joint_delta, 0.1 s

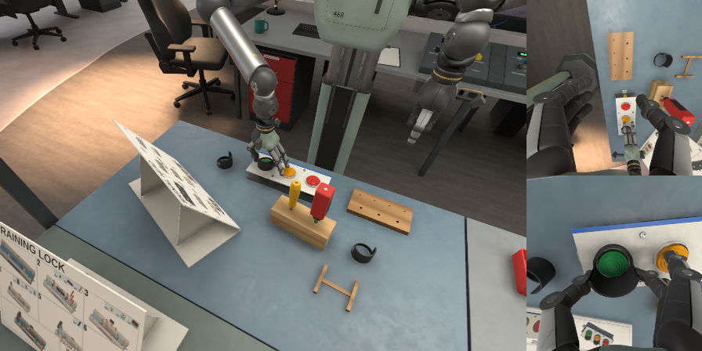R joints 85 28 -114 95 -63 -6 67, 500 -138 73, 0 2 -100, 1 100 2, 51, tips 0 -35 143, 23 78 145, 0 33 145, -23 78 145. L joints 128 53 -123 124 -76 17 -32, 443 275 319, 1 0 -100, 99 -15 1, 65, tips 0 42 145, 23 -40 147, 0 -40 147, -23 -41 147. Torso joints 832. Base. Camera 1148 154 759, -62 -28 -73, -44 90 2

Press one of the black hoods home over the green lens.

R487497494490510498494485t500540485i500500500m500445471r500500500 L501499501498499502499501t500499500i500500500m500500500r500500500 T499 B500500500
